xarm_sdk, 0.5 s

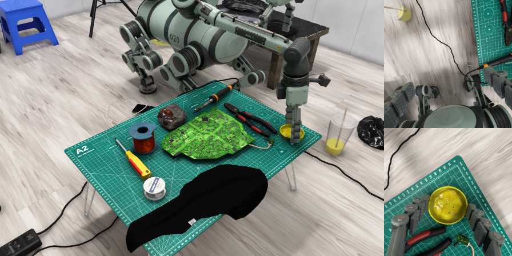R 708 -216 302, 10 10 -99, 71 -71 0, 69. L 480 -43 466, 0 0 -100, 0 -100 0, 116. Camera 1059 -913 877, -59 52 -62, 66 75 0
right.set_servo_cartesian([708.3, -215.6, 301.5, -180.0, -8.0, 44.9])
right.set_gripper_position(505)
left.set_servo_cartesian([479.6, -43.1, 466.5, -180.0, 0.0, 0.1])
left.set_gripper_position(850)

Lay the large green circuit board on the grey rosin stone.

right.set_servo_cartesian([708.3, -215.6, 310.0, -180.0, -8.1, 44.9])
right.set_gripper_position(599)
